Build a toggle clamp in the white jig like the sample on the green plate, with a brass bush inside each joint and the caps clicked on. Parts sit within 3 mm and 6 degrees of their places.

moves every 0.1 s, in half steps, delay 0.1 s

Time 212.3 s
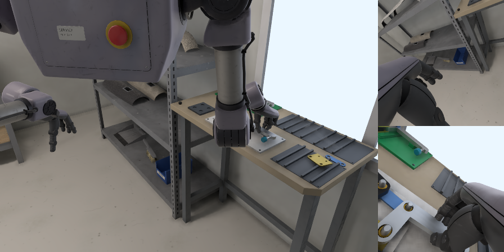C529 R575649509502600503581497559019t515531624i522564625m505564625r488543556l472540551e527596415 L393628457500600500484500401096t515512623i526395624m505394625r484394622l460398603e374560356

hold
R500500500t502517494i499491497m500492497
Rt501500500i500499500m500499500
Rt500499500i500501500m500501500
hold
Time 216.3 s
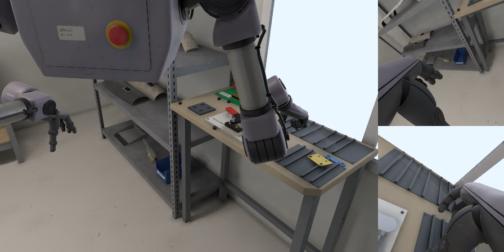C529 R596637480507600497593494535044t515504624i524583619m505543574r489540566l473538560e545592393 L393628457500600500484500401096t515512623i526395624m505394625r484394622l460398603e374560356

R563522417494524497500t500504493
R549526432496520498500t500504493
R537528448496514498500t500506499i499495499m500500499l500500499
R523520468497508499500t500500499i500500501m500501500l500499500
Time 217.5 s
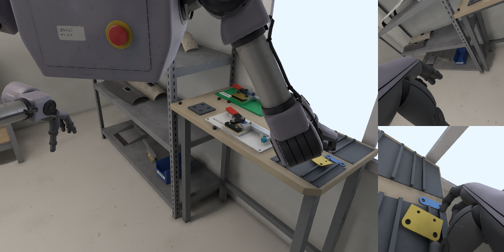C529 R614647460509599490599492514034t515513611i524579612m505544575r489540566l473538560e556586385 L393628457500600500484500401096t515512623i526395624m505394625r484394622l460398603e374560356

R518536522499498498500
R509538511
R504532502
R502526499
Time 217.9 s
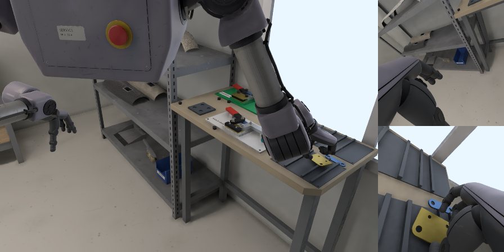C529 R617655463510599489599492515034t515513611i524579612m505544575r489540566l473538560e553588392 L393628457500600500484500401096t515512623i526395624m505394625r484394622l460398603e374560356

R502514499
hold
hold
hold
hold
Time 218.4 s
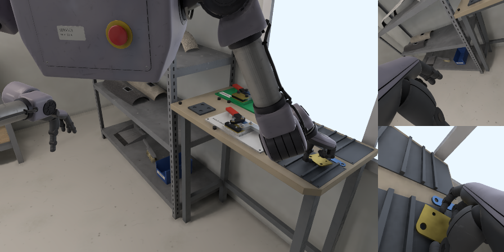C529 R617657463510599490599492515033t515513611i524579612m505544575r489540566l473538560e553589393 L393628457500600500484500401096t515512623i526395624m505394625r484394622l460398603e374560356

hold
R501502497
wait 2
Rt500504497i500497497
Rt500505497i500495497
hold
Rt500499500i500500501
R500502500t500502501i500498500m500500498r500500499l500500499
R500504500t501505500i500495498m500500497r500500497l500500497
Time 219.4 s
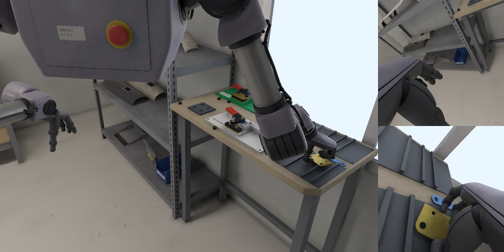C529 R617657463510599490599492515029t515516609i524576610m505544574r489540566l473538559e553589392 L393628457500600500484500401096t515512623i526395624m505394625r484394622l460398603e374560356

Rm500500497
R500504500t501506498i500495498m500500497r500500497l500500498
Rt501507499i500494499m500500497r500500497l500500498
Rm500500497l500500498
Rm500500497r500500497l500500498
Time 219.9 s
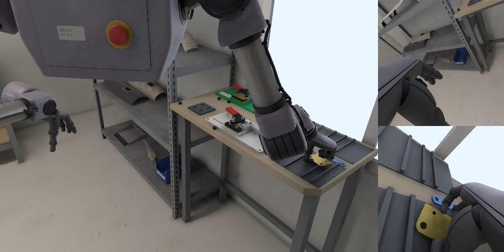C529 R617657463510599490599492515028t515517608i524575609m505544569r489541561l473538555e553589393 L393628457500600500484500401096t515512623i526395624m505394625r484394622l460398603e374560356

hold
Rm500500497r500501497l500501498
hold
Rm500500497r500501498l500501498
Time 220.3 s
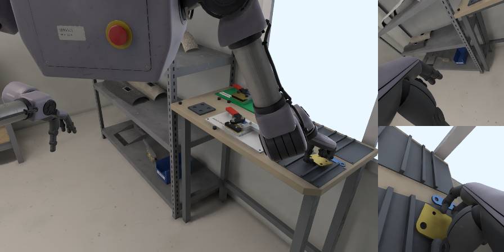C529 R617657463510599490599492515028t515517608i523575609m505544565r488541557l473539553e553589393 L393628457500600500484500401096t515512623i526395624m505394625r484394622l460398603e374560356

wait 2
R500500500m500501499r500501499l500501499
R498500501
hold
R498500501t501505499i500496499r500500501
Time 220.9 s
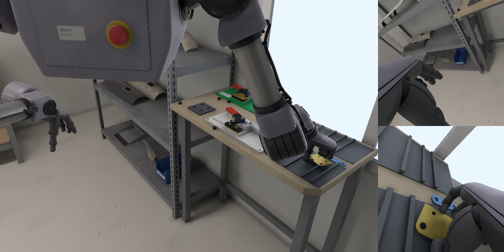C529 R617657463510599490599492515028t515517609i523575609m505545563r488543555l472540551e553589393 L393628457500600500484500401096t515512623i526395624m505394625r484394622l460398603e374560356

R500498500m500500501r500500502l500500501
R500498500m500500502r500499502
R500496500
R500490500m500499502r500499501l500499501
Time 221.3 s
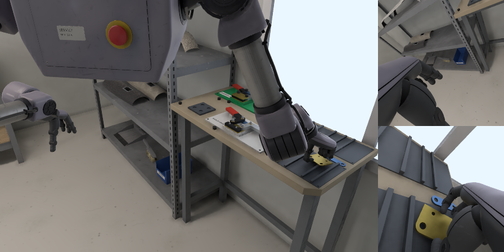C529 R617656463510599490599492515027t516518608i523575609m505545565r488542558l472540552e553589392 L393628457500600500484500401096t515512623i526395624m505394625r484394622l460398603e374560356

R501474502500502500500
R499458503501502502500t500506499i499494499
R500438504m500501499r500501499
R501426502t500507499i499493498m500501498l500501499
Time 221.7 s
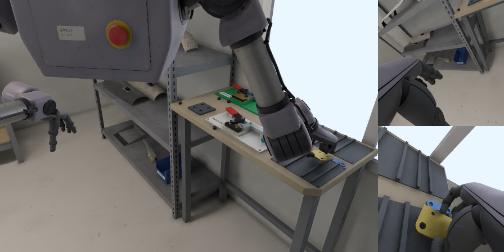C529 R617648463509599490599492514027t515518608i523575610m505544566r488542558l473539553e556587390 L393628457500600500484500401096t515512623i526395624m505394625r484394622l460398603e374560356

R501426502
R500440500
R500464500
R500486500m500500499r500501499l500500499
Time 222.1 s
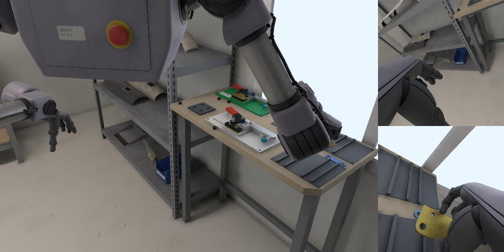C529 R617636463509599490599492514027t515518609i523575610m505545564r488542557l472540552e562583386 L393628457500600500484500401096t515512623i526395624m505394625r484394622l460398603e374560356

R500498500
hold
B501500501
B507501510
B517504527
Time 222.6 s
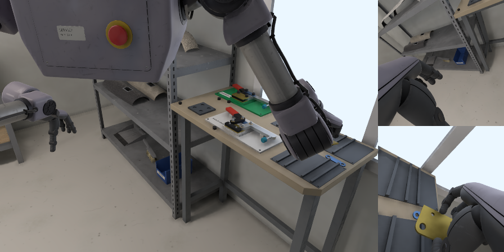C529 R617636464509599490599493514027t515518609i523575610m505545563r488543556l472540551e563582388 L393628457500600500484500401096t515512623i526395624m505394625r484394622l460398603e375560356

B529507545
B537509557
B539509561
B537509558
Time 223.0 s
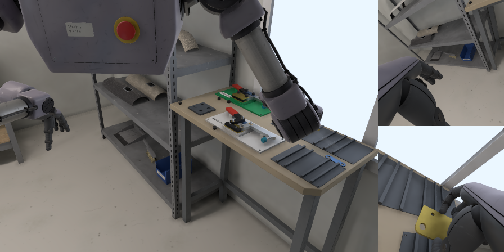C529 R608636492510599491596492525027t515518609i523575610m505545563r488543556l472540551e562582408 L386628460500600500495500400096t515512623i526395624m505394625r484394622l460398603e379560357

B529507545
B518504528
hold
hold
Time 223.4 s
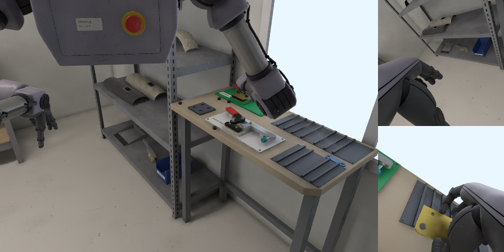C529 R592636525511599492592492538027t515518609i523575610m505545563r488543556l472540551e559583436 L377628463500600500509500400096t515512623i526395624m505394625r484394622l460398603e385560360

hold
hold
hold
hold
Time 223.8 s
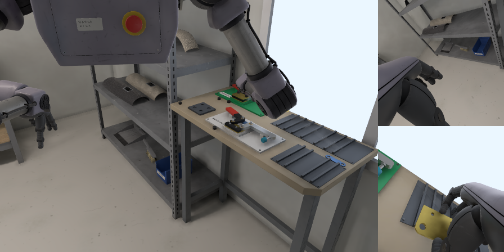C529 R593636524511599492592493538027t515518609i523575610m505545563r488543556l472540551e559582435 L377628462500600500509500400096t515512623i526395624m505394625r484394622l460398603e385560359

R484500500501478502500
R465500502501454502500t502506499
R458500497501436504500
R457500495503426503500
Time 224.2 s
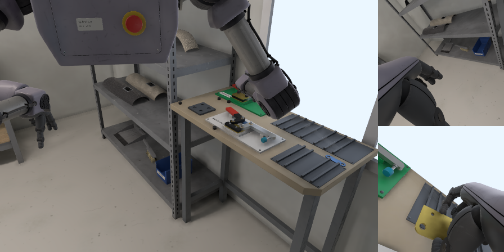C529 R589636524511599494585493552027t515518609i523575610m505545563r488543556l472540551e560581432 L377628462500600500509500400096t515512623i526395624m505394625r484394622l460398603e385560359

R461498494504420505500
R461498494502420506500
R463498496500418506500
R464500498500418506500
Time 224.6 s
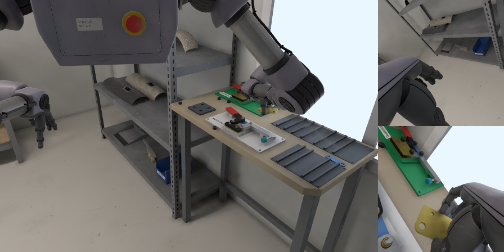C529 R581636523510599501546494589027t516518609i523575610m505545563r488543556l472540551e571570421 L377628462500600500509500400096t515512623i526395624m505394625r484394622l460398603e384560359

R466500497500416506500
R470500496500420506500
R472498497497424505500
R475500499497428505500
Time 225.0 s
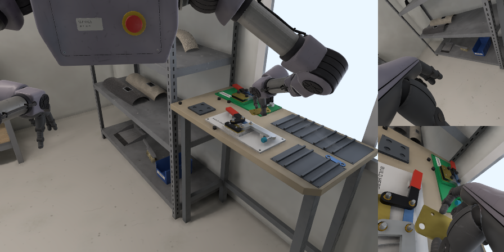C529 R573637522504600505482496598027t516518609i523575610m505545563r488543556l472540551e584554424 L377628462500600500509500400096t515512623i526395624m505394625r484394622l460398603e385560359

R475502499497432503500
R473502499497430503500
R471500500497428503500
R467500501497422503500
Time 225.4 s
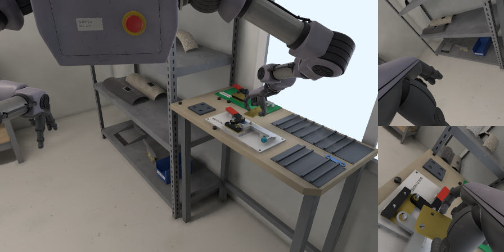C529 R567637522501600504437498578027t516518609i523575610m505545563r488543556l472540551e587551433 L377628462500600500509500400096t515512623i526395624m505394625r484394622l460398603e385560359

R466502499495420504500
R464506498495418504500
R464508498494418502500
R462512498496418499500
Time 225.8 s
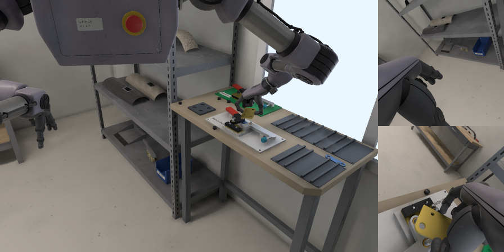C529 R561638521498600501407498538027t516518609i523575610m505545563r488543556l472540551e581561439 L377628462500600500509500400096t515512623i526395624m505394625r484394622l460398603e385560359

R463512500496422499500
R466514499495430497500
R470514498495442497500
R474514497495454497500
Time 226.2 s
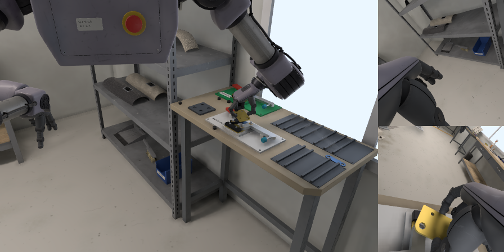C529 R553641521500600498402499478027t516518609i523575610m505545563r488543556l472540551e563578454 L377628462500600500509500400096t515512623i526395624m505394625r484394622l460398603e385560359

R479510500498464499500
R485508500498474499500
R491506498498484499500
hold
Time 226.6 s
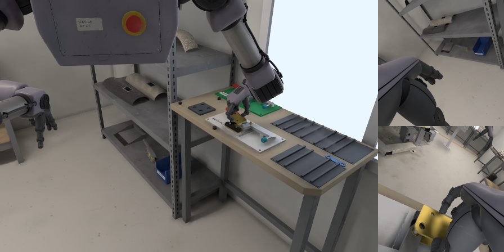C529 R549644521501600497410499456027t516518609i523575610m505545563r488543556l472540551e555582459 L377628462500600500509500400096t515512623i526395624m505394625r484394622l460398603e385560359

R498500501
hold
hold
R500500500498498501500
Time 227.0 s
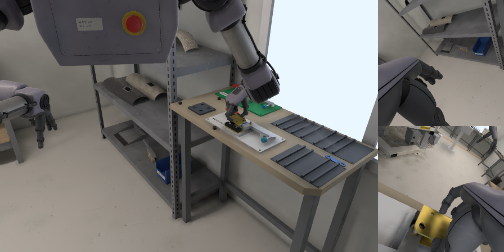C529 R549644521501600496411499455027t516518609i523575610m505545563r488543556l472540551e555582460 L377628462500600500509500400096t515512623i526395624m505394625r484394622l460398603e385560359

R500504500496496501500
R498510501493494504500
R498512499491492505500
R496510501490494503500
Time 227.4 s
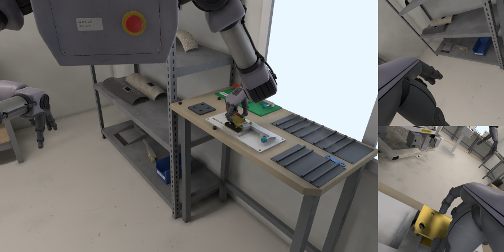C529 R549645520499600493412496452027t516518609i523575610m505545563r488543556l472540551e552583463 L377628462500600500509500400096t515512623i526395624m505394625r484394622l460398603e385560359

R498508501
R500508500
R501508498
R500508500
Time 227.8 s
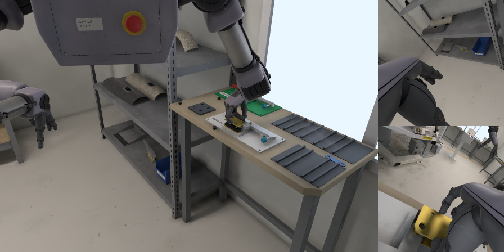C529 R548647520499599489413494450027t516518609i523575610m505545563r488543556l472540551e550583466 L377628462500600500509500400096t515512623i526395624m505394625r484394622l460398603e385560359

R499508502
R498508501
R500508500
R500508500
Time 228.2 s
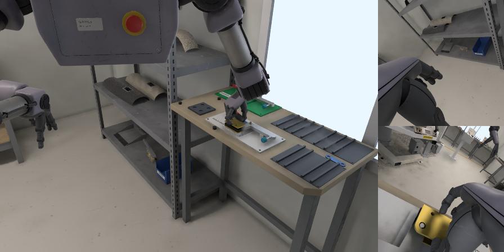C529 R548649520499599489413494450027t516518609i523575610m505545563r488543556l472540551e549584466 L377628462500600500509500400096t515512623i526395624m505394625r484394622l460398603e385560359

hold
hold
hold
Rt500504499i500495498
R500500500t500501500i500499500
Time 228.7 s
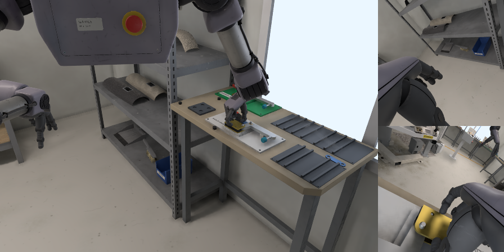C529 R548650520499599489413494450027t516518609i523575610m505545563r488543556l472540551e548584467 L377628462500600500509500400096t515512623i526395624m505394625r484394622l460398603e385560359

Rt500499500i500501500
hold
Rt500499500i500502500
Rt500498500i500502500
Rt500495502i500504503
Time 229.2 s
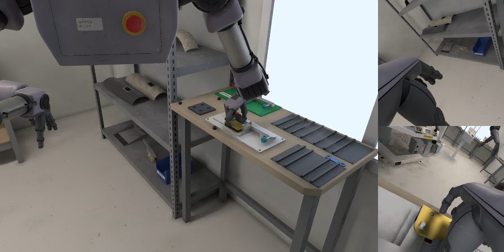C529 R548650520499599489413494450029t516517609i524576610m505545563r488543556l472540551e548584467 L377628462500600500509500400096t515512623i526395624m505394625r484394622l460398603e385560359

Rt500495504i500504504m500499504r500498504l500499503
Rt500497503m500500506r500499505l500499504
Rm500500506r500499505l500499504
R500492500m500500506r500499505l500499505
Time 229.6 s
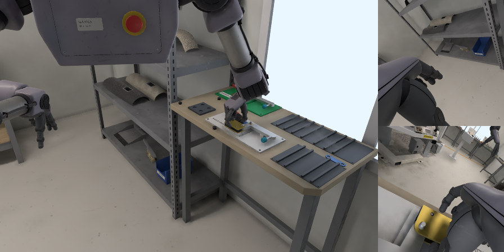C529 R548650520499599489413494450036t516512612i524581614m505544568r488542560l473539554e548584467 L377628462500600500509500400096t515512623i526395624m505394625r484394622l460398603e385560359

R500472500m500499505
R502460499500508500500r500499503l500499503
R502466501501524502500r500499502
R506478500501540502500m500500501
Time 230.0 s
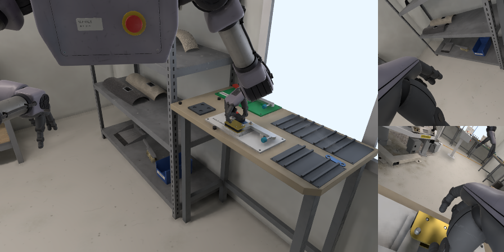C529 R549644520498599490410494457035t516512612i524581614m505543574r489540565l473538559e554582463 L377628462500600500509500400096t515512623i526395624m505394625r484394622l460398603e385560359

R512482499502556499500
R516482498502566499500
R520482498502574501500
R523486500502576501500
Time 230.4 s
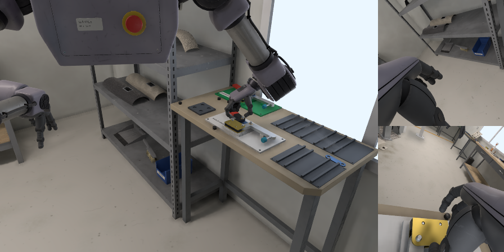C529 R551640520496600492400495493035t516512612i524581614m505543574r489540566l473537559e564577454 L377628462500600500509500400096t515512623i526395624m505394625r484394622l460398603e384560359

R527488499502578499500
R527492499504578499500
R527492501504580499500
R529494500502580499500
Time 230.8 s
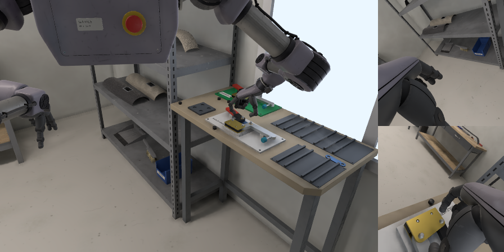C529 R556638520493600496412496547035t516512612i524581614m505543574r489540566l473537559e579564439 L377628462500600500509500400096t515512623i526395624m505394625r484394622l460398603e384560359

R529496500502580499500
R529498500501578498500
R529498500503574497500
R529498500504572499500
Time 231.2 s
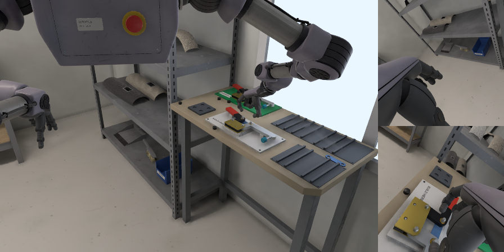C529 R563637520494600500457498590035t516512612i524581614m505543574r489540566l473537559e586552427 L377628462500600500509500400096t515512623i526395624m505394625r484394622l460398603e385560359

R531498500502576499500
R535498500501578498500
R542500501501578498500
R548502501499576498500
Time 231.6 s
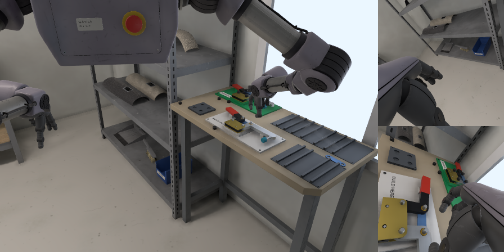C529 R569637520495600503504498600035t516512612i524581614m505543574r489540566l473537559e582557420 L377628462500600500509500400096t515512623i526395624m505394625r484394622l460398603e385560359

R559502502499578498500
R569500503499578496500
R584500503499572496500
R600500501498564499500
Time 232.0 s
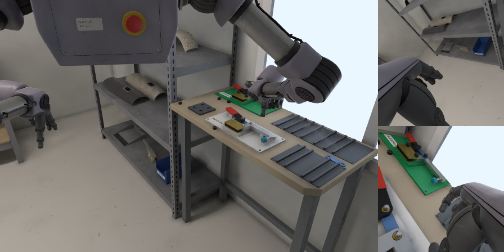C529 R582637521497600504556499583035t516512612i524581614m505543574r489540566l473537559e577563419 L377628462500600500509500400096t515512623i526395624m505394625r484394622l460398603e385560359

R615500501498548499500
R625500502499534498500
R623500503499522498500
R611498502499512498500
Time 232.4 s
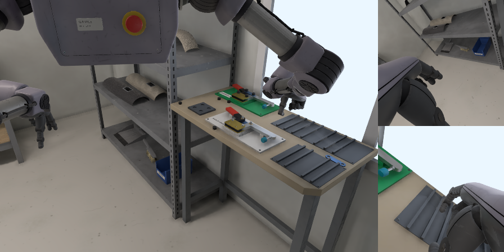C529 R606637521498600504579500561035t516512612i524581614m505543574r489540566l473537559e581560426 L377628462500600500509500400096t515512623i526395624m505394625r484394622l460398603e385560359

R590498502
R566498500
R537500500
hold
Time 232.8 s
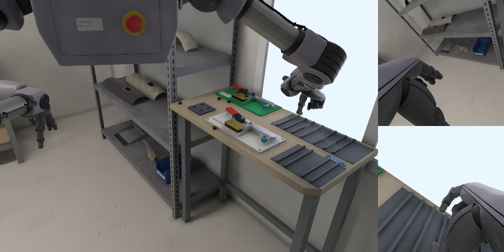C529 R623637521498600503581500559035t516512612i524581614m505543574r489540566l473537559e584556431 L377628462500600500509500400096t515512623i526395624m505394625r484394622l460398603e385560359

hold
hold
hold
hold
B496502493
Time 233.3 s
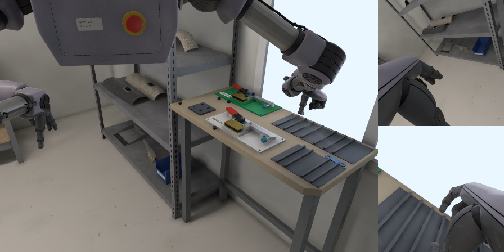C529 R623637521499600504581499559035t516512612i524581614m505543574r489540566l473537559e584556432 L377628462500600500509500400096t515512623i526395624m505394625r484394622l460398603e385560359

B487506478
B476512459
B468517445
B465518439
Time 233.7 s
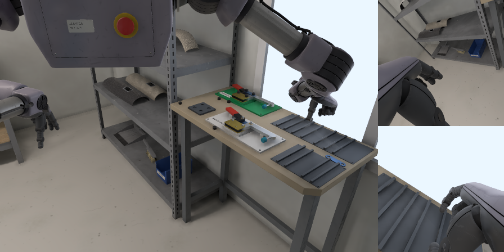C529 R628637501499600503585499552035t516512612i524581614m505543574r489540566l473537559e582556419 L378628461500600500501500400096t515512623i526395624m505394625r484394622l460398603e379560359

R498500501 B465518440
B472514452
B481510467
B493504486
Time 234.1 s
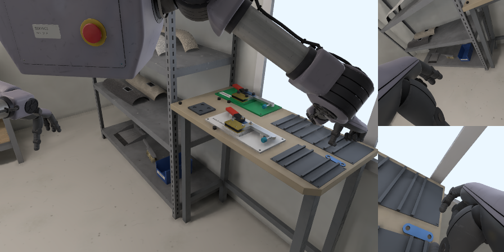C529 R632637458499600504593499538035t516512612i524581614m505543574r489540566l473537559e573556383 L379628459500600500485500401096t515512623i526395624m505394625r484394622l460398603e363560358

hold
hold
hold
hold
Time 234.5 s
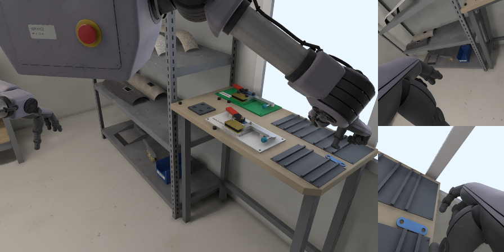C529 R632637456499600504593499537035t516512612i524581614m505543574r489540566l473537559e571556379 L379628460500600500484500401096t515512623i526395624m505394625r484394622l460398603e360560359

hold
Rt500501499
Rt500504496i500496495
Rt500507496i500493495
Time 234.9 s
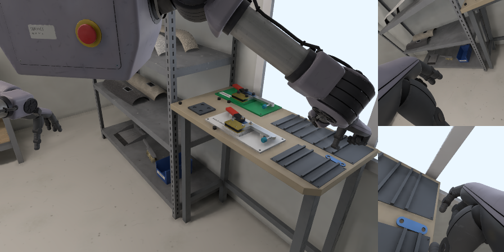C529 R632637456499600504593499537033t516514611i524579613m505543574r489540566l473537559e571556379 L379628460500600500484500401096t515512623i526395624m505394625r484394622l460398603e360560358

Rt500509498i499491497
Ri500496500
Rt500503499i500497499m500500499r500500499
Rt500499500i500499500m500501500r500500501
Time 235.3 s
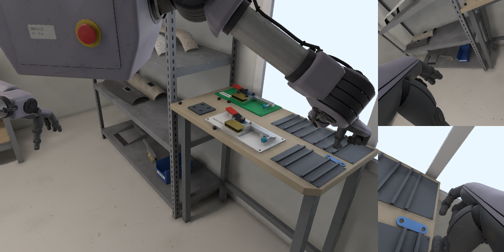C529 R632637456499600504593499537020t516522608i523571609m505543574r489540566l473537559e571556379 L379628460500600500484500401096t515512623i526395624m505394625r484394622l460398603e360560358

Rt500502500i500496500m500500501r500500501
Rt500503500m500500501
Rt500501500i500499500r500500499
Rt500503499i500497499m500500498r500500498l500500499
Rt500501500i500499500m500500499r500500499l500500501
Ri500498500l500500501
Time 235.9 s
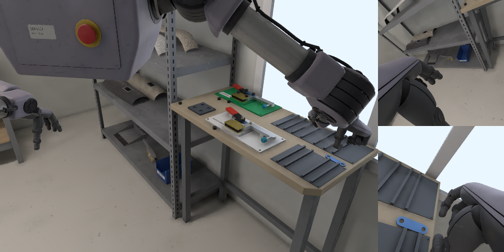C529 R632637456499600504593499537016t516525608i523567609m505544574r489540565l473537559e571556379 L379628460500600500484500401096t515512623i526395624m505394625r484394622l460398603e360560358

R503510505t500502499i500496499m500500498r500500499l500500499
R505526513501500497500t499500500i500501500m500500501r500500501l500501500
R503542521502500496500l500500501
R503550526503500494500t500499501l500500501
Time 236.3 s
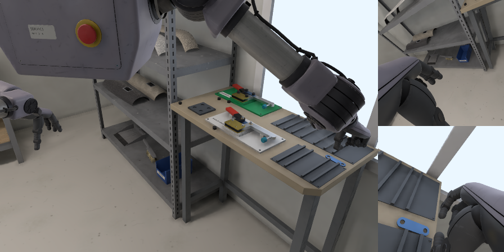C529 R633640457500600504593498537014t515526608i523566609m505543573r489540565l473538559e569561381 L379628460500600500484500401096t515512623i526395624m505394625r484394622l460398603e361560358

R505552525505502493500
R507554524505502493500
R504552519
R502544511
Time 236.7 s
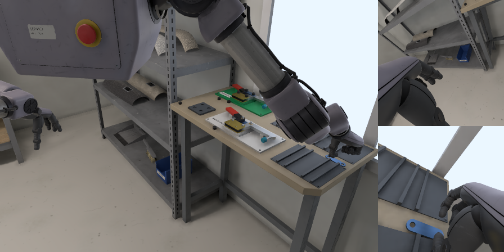C529 R634653463504600507593493536015t516526609i523568609m505544574r489540566l473538560e559576393 L379628460500600500484500401096t515512623i526395624m505394625r484394622l460398603e361560358

R502534503501500497500
R502524499
R503516501
R505506504
